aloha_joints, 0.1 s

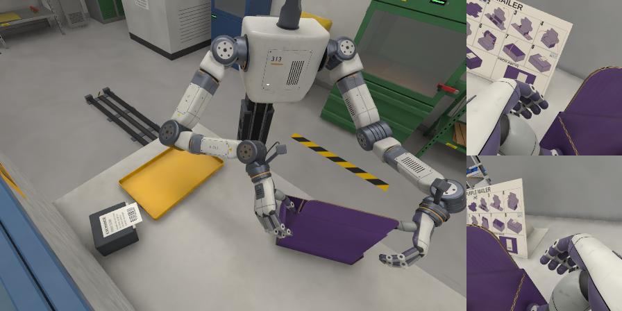R joints 36 35 -42 113 15 -60 107, 625 -91 1071, 43 70 -57, 85 -52 1, 57, tips 13 11 124, 21 83 125, 4 83 125, -13 83 122, -27 86 109. L joints 51 19 -15 59 77 -70 9, 714 134 1071, -16 -80 -57, -98 21 -1, 58, tips 13 -10 125, 21 -83 125, 4 -83 125, -13 -83 122, -27 -86 109. Torso joints 784. Base. Camera 889 -336 1663, -65 15 -74, 14 99 8
[0.890, 0.325, -0.270, 1.026, 1.339, -1.217, 0.155, 0.61, 0.013, -0.010, 0.125, 0.021, -0.083, 0.125, 0.004, -0.083, 0.125, -0.013, -0.083, 0.122, -0.027, -0.086, 0.109, 0.628, 0.609, -0.741, 1.978, 0.259, -1.053, 1.860, 0.60, 0.013, 0.011, 0.124, 0.021, 0.083, 0.125, 0.004, 0.083, 0.125, -0.013, 0.083, 0.122, -0.027, 0.086, 0.109, 0.784, 0.000, 0.000, 0.000]

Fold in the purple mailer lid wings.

[0.890, 0.324, -0.270, 1.025, 1.339, -1.215, 0.156, 0.59, 0.017, -0.012, 0.125, 0.021, -0.080, 0.125, 0.004, -0.080, 0.125, -0.013, -0.080, 0.122, -0.027, -0.083, 0.109, 0.627, 0.606, -0.742, 1.976, 0.255, -1.053, 1.863, 0.58, 0.017, 0.013, 0.125, 0.021, 0.080, 0.125, 0.004, 0.080, 0.126, -0.013, 0.080, 0.122, -0.027, 0.083, 0.109, 0.784, 0.000, 0.000, 0.000]
